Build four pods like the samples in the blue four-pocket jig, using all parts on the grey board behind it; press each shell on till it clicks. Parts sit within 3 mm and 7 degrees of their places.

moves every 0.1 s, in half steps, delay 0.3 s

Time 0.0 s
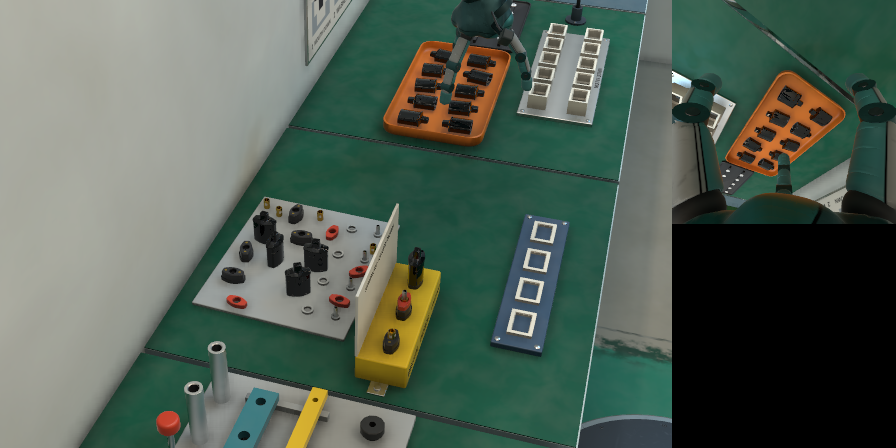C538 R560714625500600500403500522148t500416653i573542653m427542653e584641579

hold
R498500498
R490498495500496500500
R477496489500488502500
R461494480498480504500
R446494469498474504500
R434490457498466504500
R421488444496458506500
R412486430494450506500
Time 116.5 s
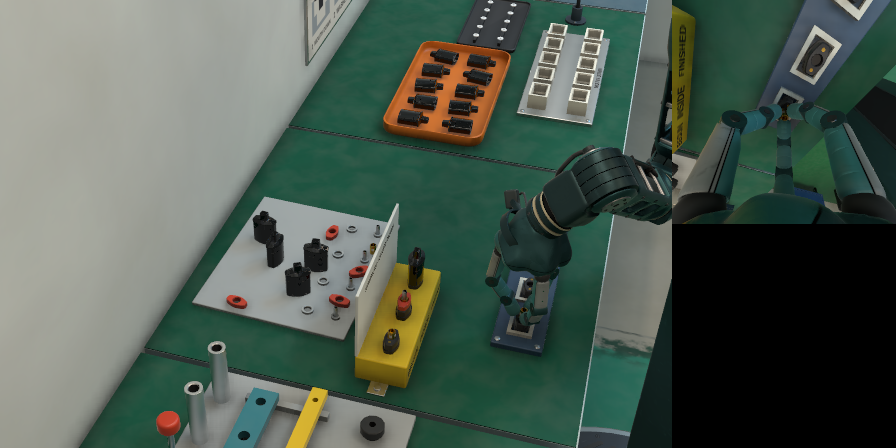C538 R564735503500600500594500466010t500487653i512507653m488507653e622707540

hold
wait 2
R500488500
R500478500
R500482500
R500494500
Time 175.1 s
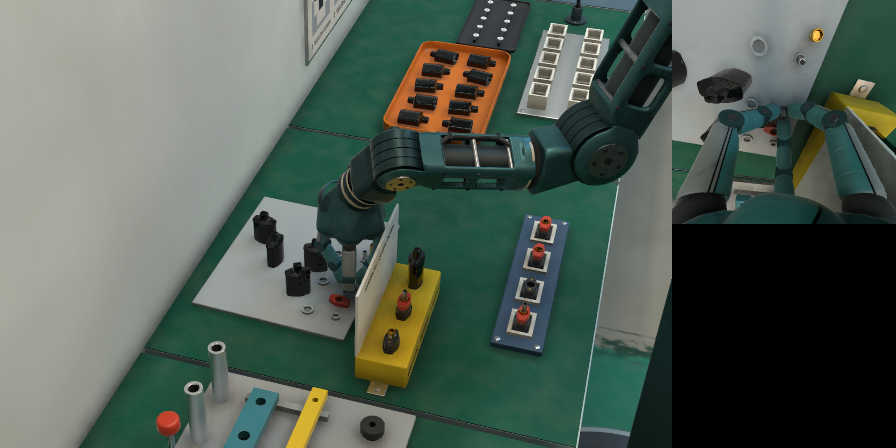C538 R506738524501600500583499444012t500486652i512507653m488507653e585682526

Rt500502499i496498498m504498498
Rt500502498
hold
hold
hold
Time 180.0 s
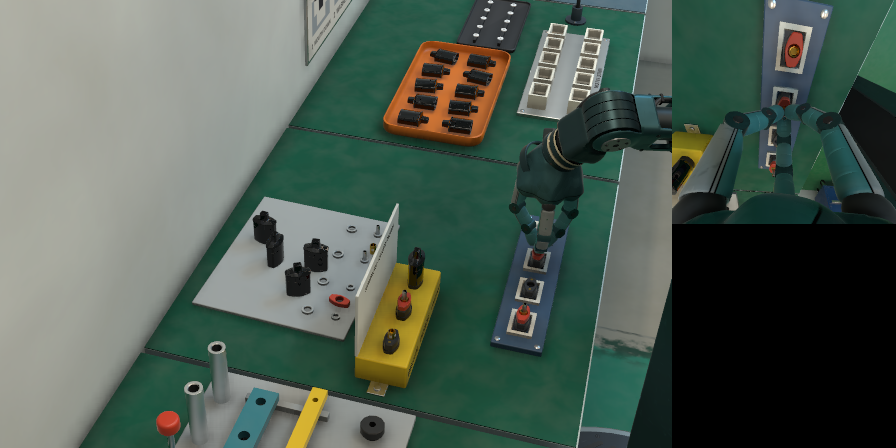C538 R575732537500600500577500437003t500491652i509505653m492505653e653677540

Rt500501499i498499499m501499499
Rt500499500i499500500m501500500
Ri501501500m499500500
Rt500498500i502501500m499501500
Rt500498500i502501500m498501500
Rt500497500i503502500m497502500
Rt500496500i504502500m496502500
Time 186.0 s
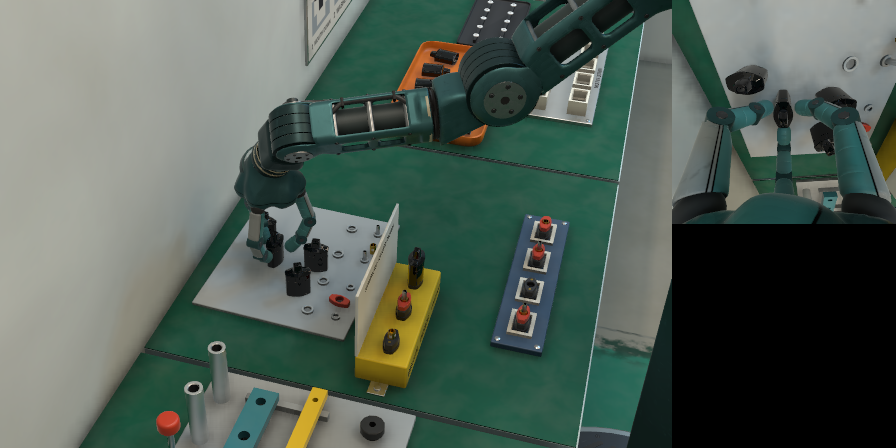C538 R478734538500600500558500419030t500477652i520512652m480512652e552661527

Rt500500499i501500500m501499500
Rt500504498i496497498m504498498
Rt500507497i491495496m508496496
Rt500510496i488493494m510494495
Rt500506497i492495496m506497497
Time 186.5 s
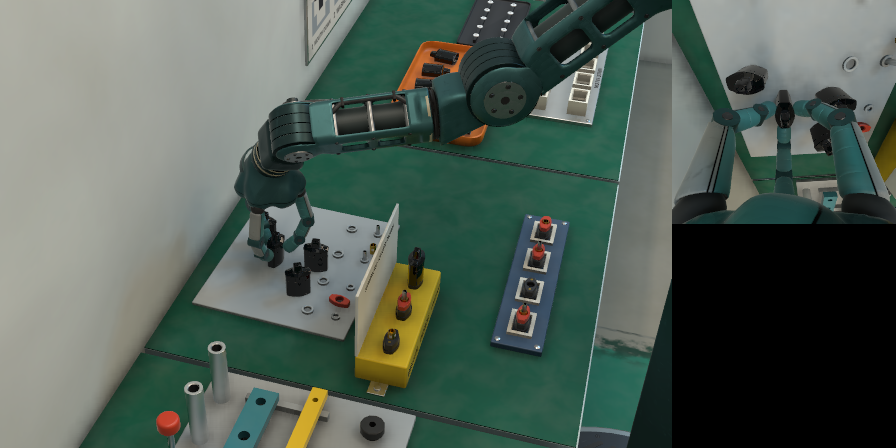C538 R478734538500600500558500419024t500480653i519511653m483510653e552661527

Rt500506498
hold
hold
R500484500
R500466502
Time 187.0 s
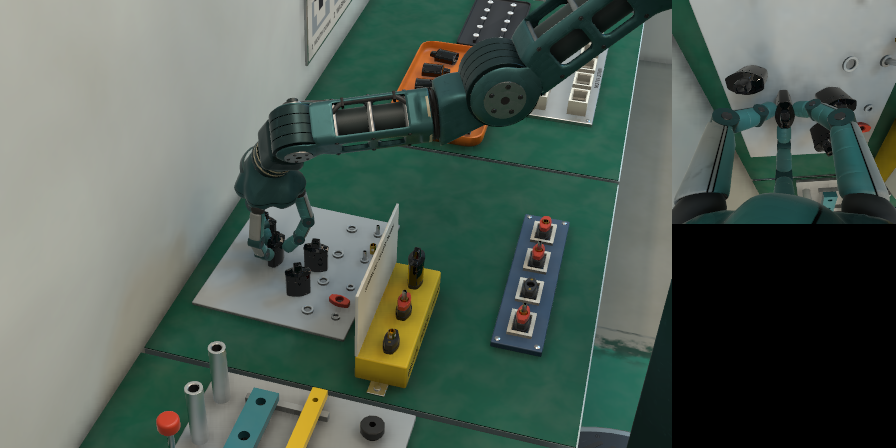C538 R478734538500600500558500419021t500481652i517510652m484509651e552661527

R504444501
R515430500
R532418498
R551416498500498500500t500507497i491494496m507496497
R572426499t500508496i490494495m508495496
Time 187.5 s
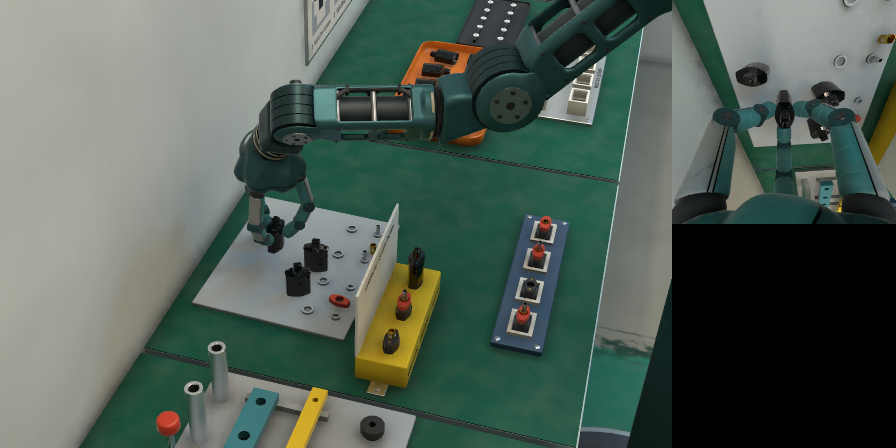C538 R478726538500600500558500419021t500481653i517510652m484509651e554663528

R588440498500496498500t500509496i490493495
R598454498i490493495
R602466497499496496500i490493495
R604478497i490493495
R607486498501496498500
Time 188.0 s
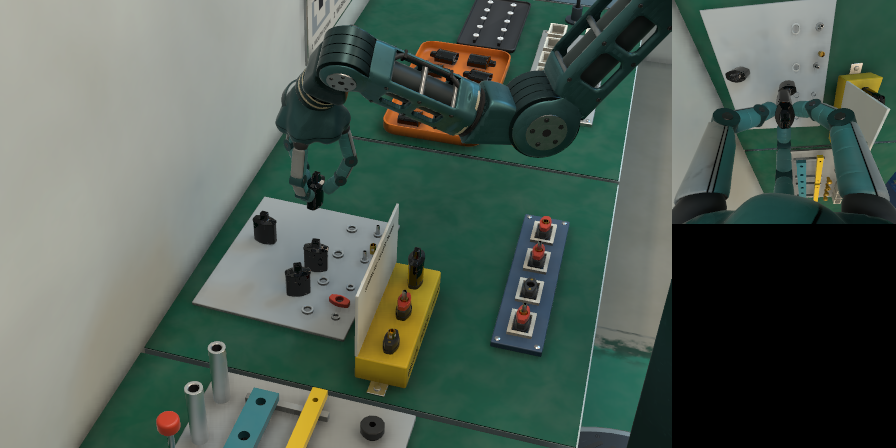C538 R495706538499600500560501420021t500482652i517510652m484509651e566673528

R609494498
R611500497501496496500
R609506498499496496500
R607512498
R607518498500498498500
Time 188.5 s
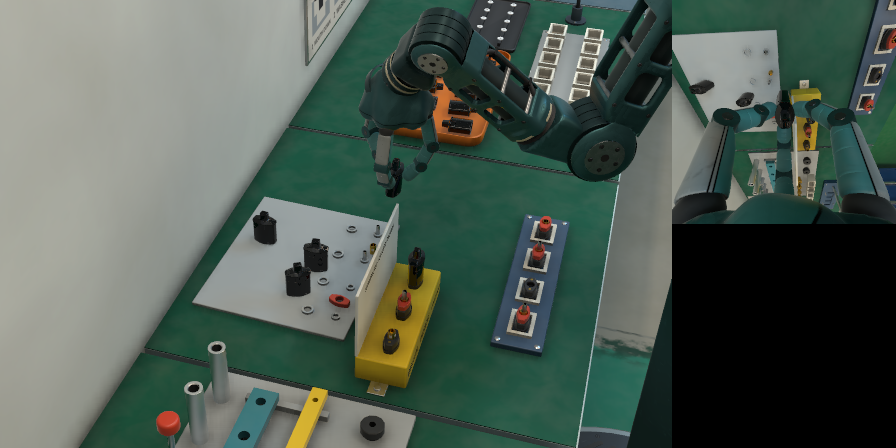C538 R523702537499600500562501422021t500482652i517510652m484509651e586682528

R607522498501496498500
R604530497
R600536498500496498500
R595546499
R584556498500498498500
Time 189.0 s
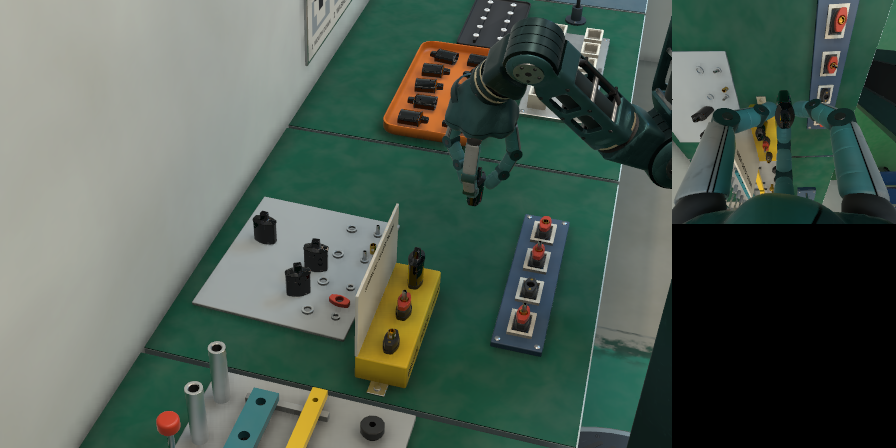C538 R552706536500600501565501424021t500482652i517510652m484509651e612687531

R562564499500498498500
R539564499
R516552498i490493494
R504538499i490493494
R500520500i490493495
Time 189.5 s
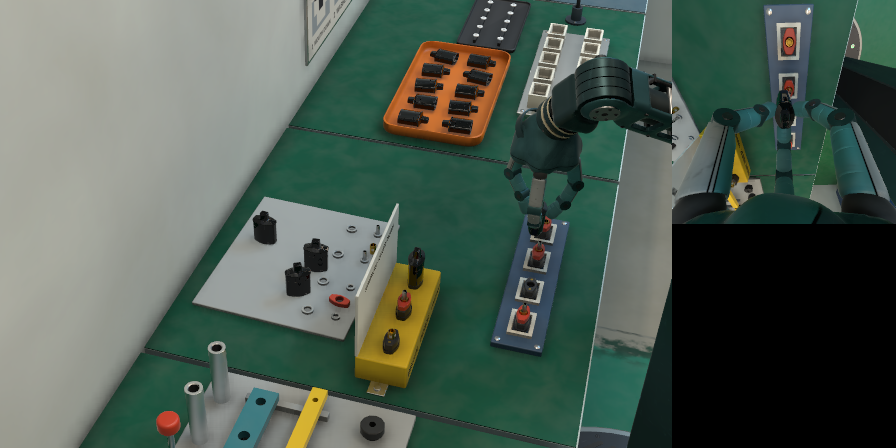C538 R573720536501600501566500425021t500482652i517510652m484509651e643682540

hold
Ri490493495
Ri490493495
Ri490493495
Ri490493495
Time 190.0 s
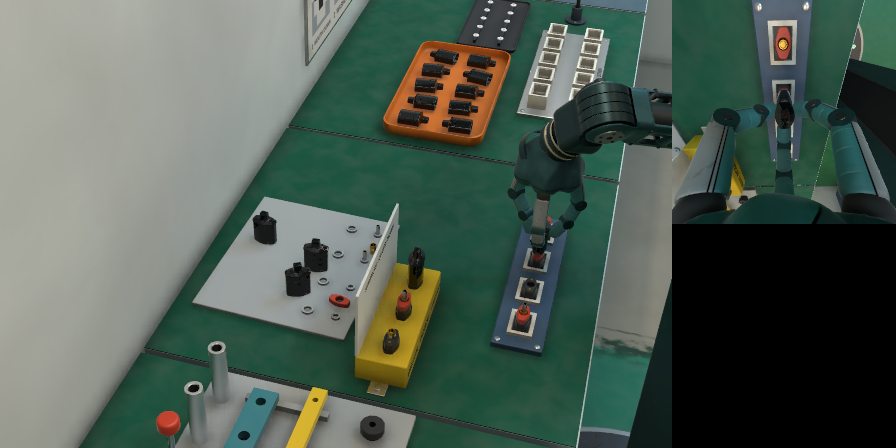C538 R575726536501600500566499425021t500482652i517510652m484509651e648680542

Ri490493495
Ri490493495
Ri490492495
Ri490492495m508496497
Ri490492495
R498502500502502501500i490492495
R498502500505502503500i490492495m508496496
R500506500504502501500i490492495m508496496
R502508500i490492495m508496496
R500510498i490492495m508496496
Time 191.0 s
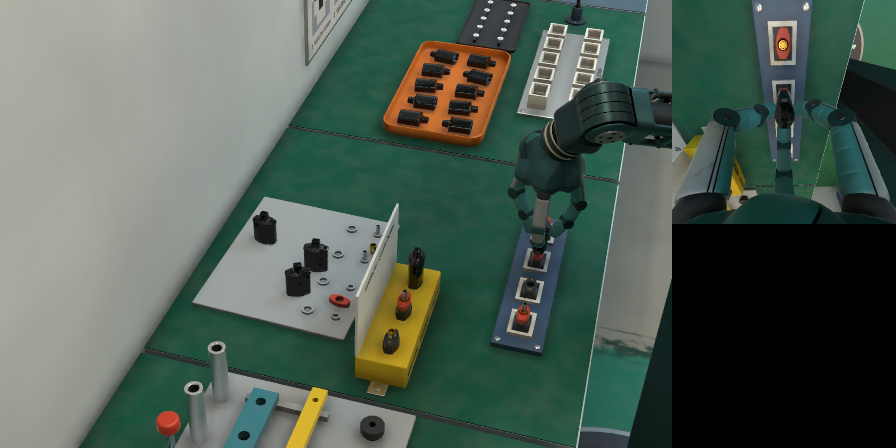C538 R574727536501600501566500425021t500482652i517510652m484509652e648680542

R500510500i490492495m508496496
R500510500i490492495m508496496
R500510500t500506497i493494496m504498498
R500510500i493494496m504499498
R500510500i493494496
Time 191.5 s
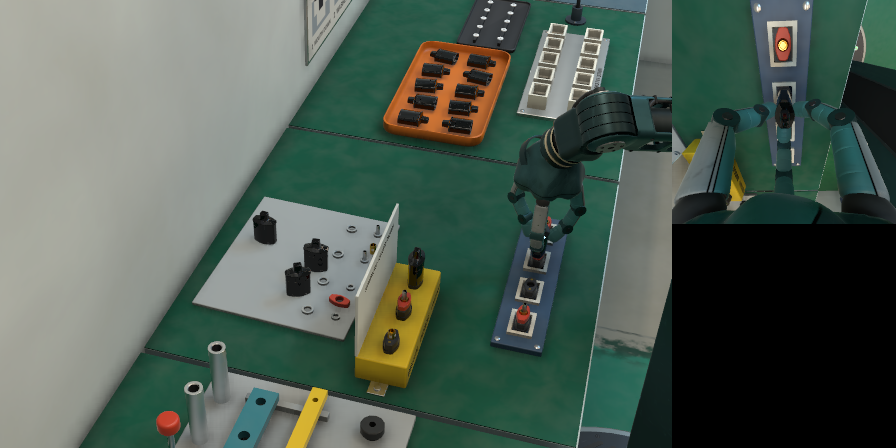C538 R574729536501600503565502424021t500482652i517510652m484509651e647680543

R500510500i493494496m505498498
R500508500i493494496m506498498
R500506500t500507497i492494496m506498498
Ri492493496
Ri492493496m506497498
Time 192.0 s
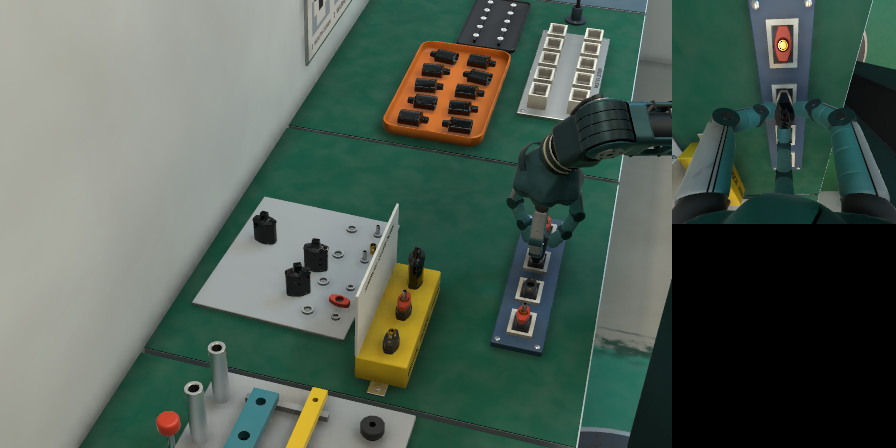C538 R574731536501600503565502424021t500481652i517510652m484509651e647680543

Rt500508496i491493496m507497497
Ri491493496m507497497
R500502500t501512494i487490493m512494494
R500506500t501518491i479486487m520490489
R500508500t501520489i476484484m522488486
R500510500t501521489i476484484m522488486
R500514502i476484485m522489487
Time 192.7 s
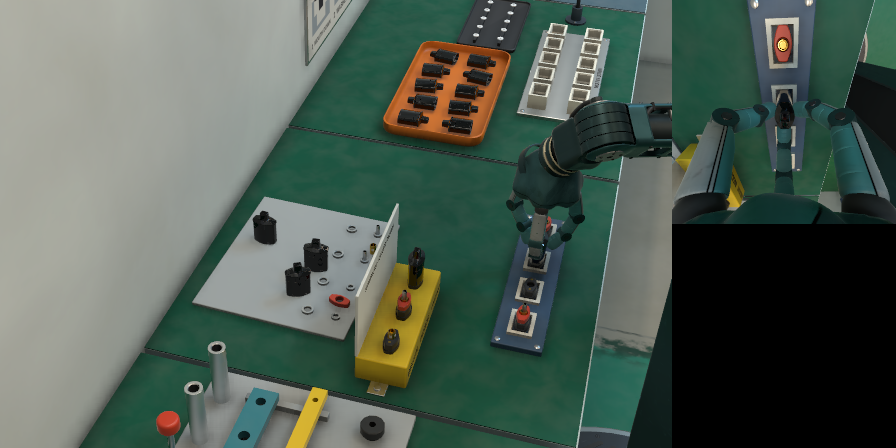C538 R574732536501600503565502424021t500482652i517510652m484509651e647680543

R502516501t501520489i477484485m521489488
R502516501t501520489i477484485m521489488
Rt500520490m522487486
R502514501
hold
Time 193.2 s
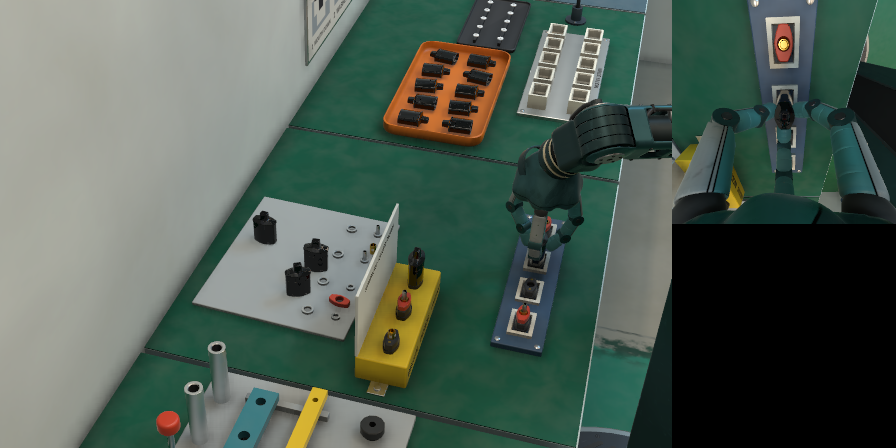C538 R574733535500600503565502424018t500483651i516509651m486508650e647679544

hold
R502508501t500512494i485491492m514492492
R502502501t500502499i497498499m503498499
Rt500499500i501500500m499500500
Rt500499500m499501500
Rt500499500i501501500m499501500
Rt500498500i502501500m498501500
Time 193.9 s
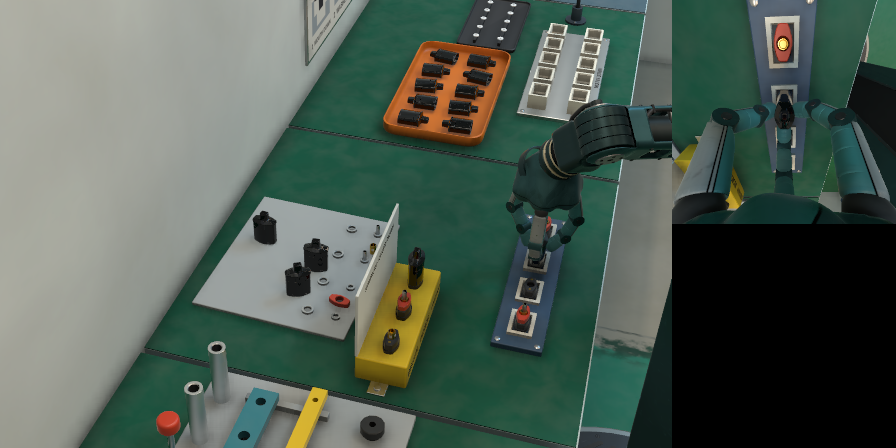C538 R574733535500600503565502424020t500482651i517510651m486508650e647680544

Rt500497500i502501500m498501500
Ri502501500
Ri501500500
Ri499500500
R500496500t500499500i500500501m498501501
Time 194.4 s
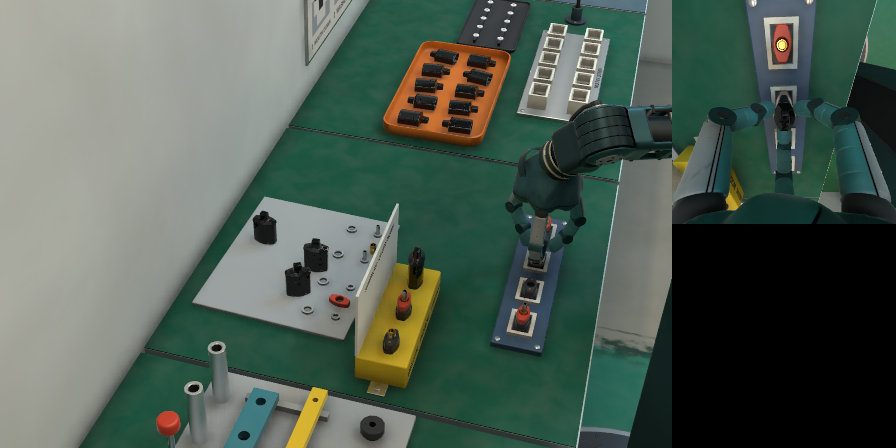C538 R575733536501600503565502424027t500478652i520511651m483510650e648679544

R500484500t500498501i501501501m497502502
R500470500i502501501m496502502
R498452500t500498500
R492440502t500503500i498499500m502499500
R466446511500502500500t500506500i493496500m504498500
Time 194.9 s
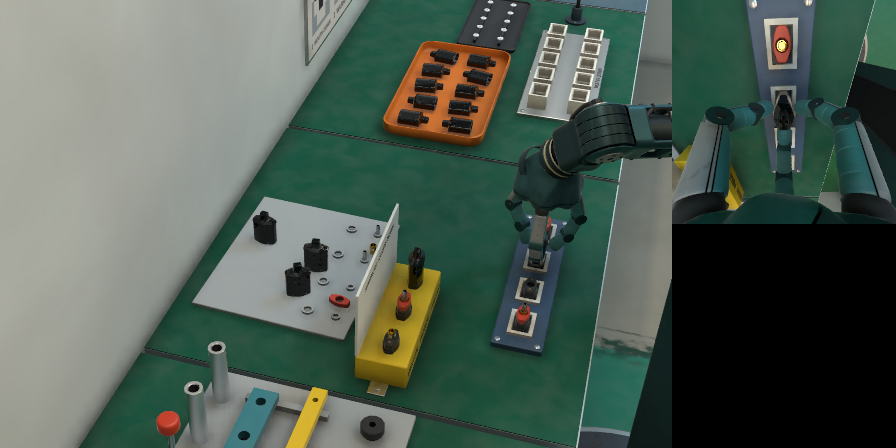C538 R575732536501600503565502424030t500476652i520512652m481511651e648679544

R433462521t500510500i491495500
R412480528500504500500t500505500i496498500m504498500
R404494530500504500500t500505500i496498500m504498500
R404504530498504500500t500502500m504498500
R405508532498504500500i498499499m502499499
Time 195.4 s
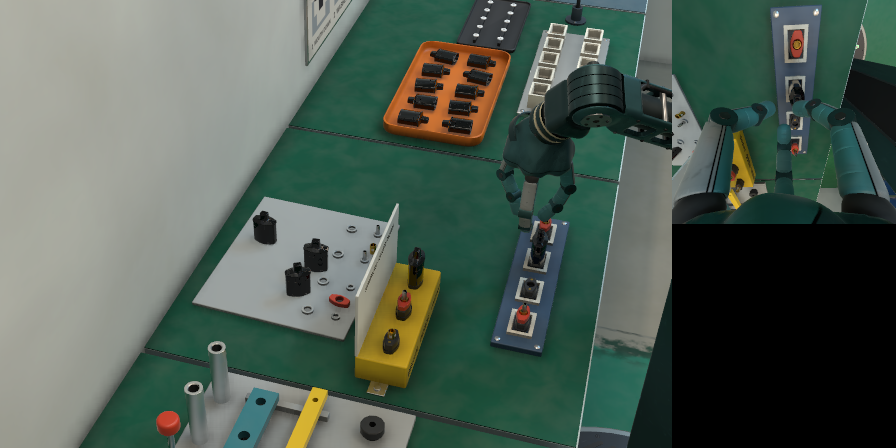C538 R565719539500600502564502423020t500482652i515509652m482510652e634685534

R407510532500504502500t500506497i492495496m508496496
R406512530500504502500t500501499i498499499m501499499
R408514529499504502500t500504498i495497498m505497498
R412516528499504502500t500505498i493496497m507496497
R424514525500504502500t500506497i492496496m508495496
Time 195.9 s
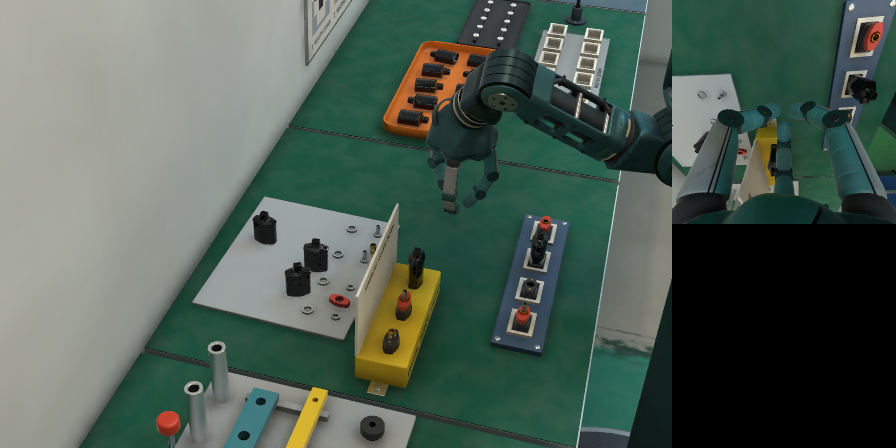C538 R542720546501600501562500421012t500486652i511507651m487508651e614687531

R437512520500504502500t500496502i505503503m496502503
R454508514
R469506510
R487502505t500498501i503502501
R496500501
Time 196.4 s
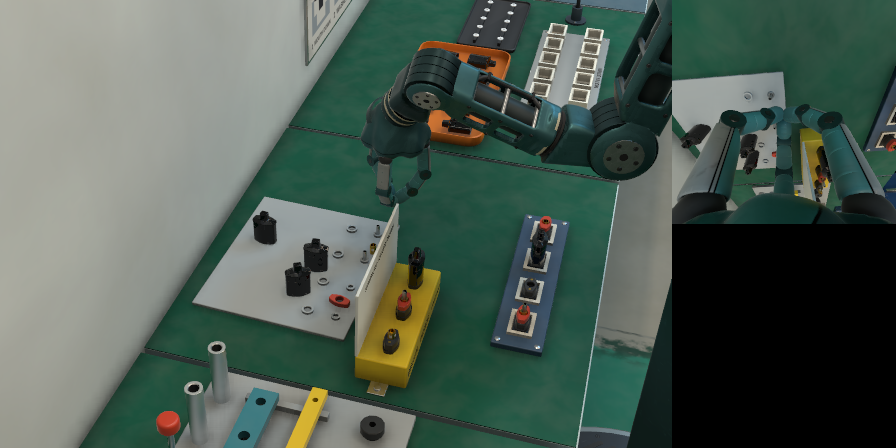C538 R521724553500600500559500419001t500490650i507504650m492505649e594685533

hold
hold
hold
hold
hold
R500506500
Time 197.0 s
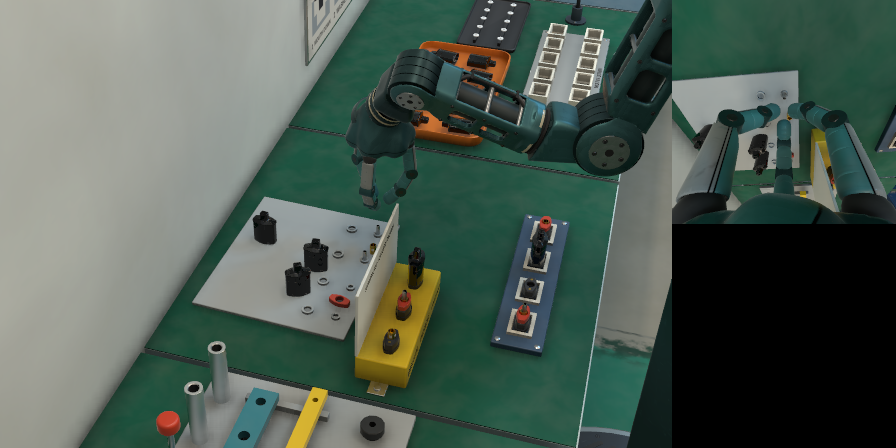C538 R517724554500600500558500419012t500486652i512507652m487507652e590684533

R502514500
R502522500
R500528500
R500534500
R500538500
R502536500
R502530501
